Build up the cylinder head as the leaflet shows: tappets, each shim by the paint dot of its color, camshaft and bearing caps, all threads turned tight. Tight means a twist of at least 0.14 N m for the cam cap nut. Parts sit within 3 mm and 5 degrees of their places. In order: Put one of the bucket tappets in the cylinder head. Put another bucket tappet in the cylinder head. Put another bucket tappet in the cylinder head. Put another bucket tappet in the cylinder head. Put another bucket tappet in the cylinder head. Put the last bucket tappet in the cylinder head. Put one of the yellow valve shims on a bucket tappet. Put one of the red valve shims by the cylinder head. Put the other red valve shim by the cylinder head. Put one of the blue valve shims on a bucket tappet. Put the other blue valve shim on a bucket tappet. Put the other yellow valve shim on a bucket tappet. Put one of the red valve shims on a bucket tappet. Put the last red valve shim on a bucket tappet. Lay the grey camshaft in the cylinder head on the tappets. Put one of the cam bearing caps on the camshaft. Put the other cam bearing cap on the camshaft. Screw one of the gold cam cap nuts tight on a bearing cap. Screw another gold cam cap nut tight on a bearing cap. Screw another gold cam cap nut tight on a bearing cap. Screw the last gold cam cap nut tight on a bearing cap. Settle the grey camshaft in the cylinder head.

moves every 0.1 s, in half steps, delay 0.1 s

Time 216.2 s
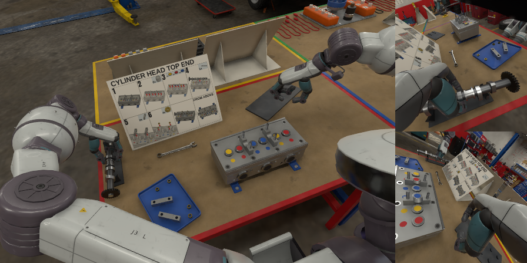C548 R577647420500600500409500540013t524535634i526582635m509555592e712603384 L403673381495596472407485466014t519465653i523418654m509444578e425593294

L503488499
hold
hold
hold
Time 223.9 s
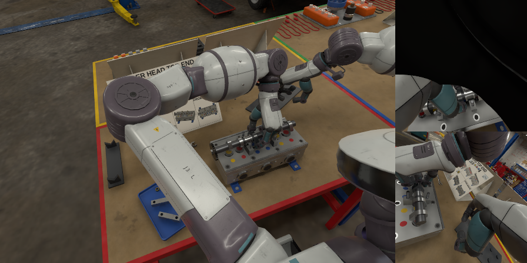C548 R577647420500600500409500540013t524535634i526582635m509555592e712603384 L539653379467594500459486590014t518465652i523418654m509444578e461581343

L501496498
L503496499
L503496499
L503498499
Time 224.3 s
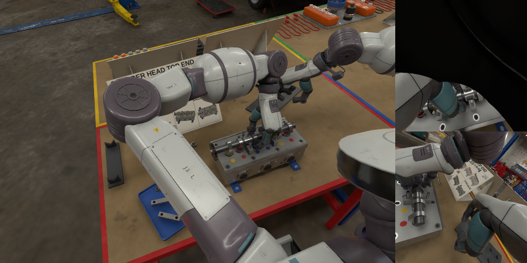C548 R577647420500600500409500540013t524535634i526582635m509555592e712603384 L539654379467594500459486590014t518465652i523418654m509444579e461582344

L504498497
L501490498
hold
L502490496
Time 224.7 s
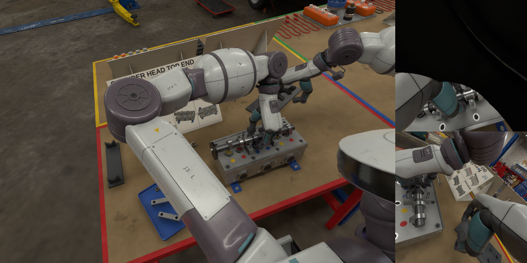C548 R577647420500600500409500540013t524535634i526582635m509555592e712603384 L539654379467594500459486590014t518465652i523418654m509444579e461582344

hold
hold
hold
L502488496
